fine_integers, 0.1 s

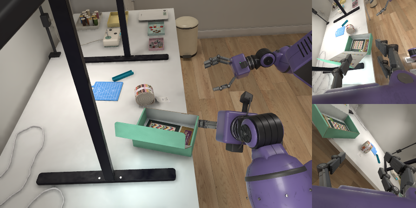R 420 -423 142, 95 9 -30, 25 -78 58, 109. L 482 14 285, 22 -72 -66, -96 -7 -26, 78. Camera 628 599 896, 3 -75 -66, -100 0 -6
42032,-42305,14192,21389,8308,16238,10852,48159,1395,28523,17739,-18523,10470,7843

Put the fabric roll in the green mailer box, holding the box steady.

46618,-42512,12792,22857,7431,15656,10552,48289,-1616,27423,18480,-19958,10045,7245
